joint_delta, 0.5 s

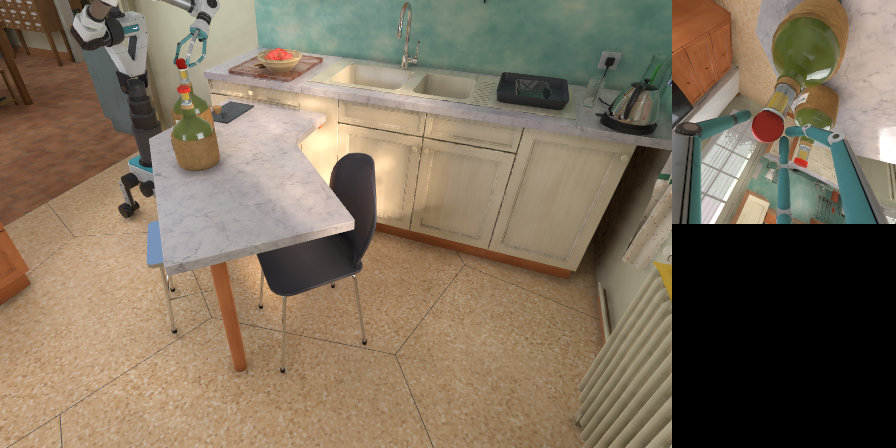R joints 137 1 -127 88 109 -104 54, 632 -127 1102, 14 -73 -67, 98 19 0, 41, tips 0 -63 200, 8 4 200, -7 4 200. Torso joints 273. Base. Camera 2140 -1363 1611, -42 68 -60, 85 52 1

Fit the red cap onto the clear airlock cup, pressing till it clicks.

R503504501511502501506501t500500500i500500500m500500500 B500500500
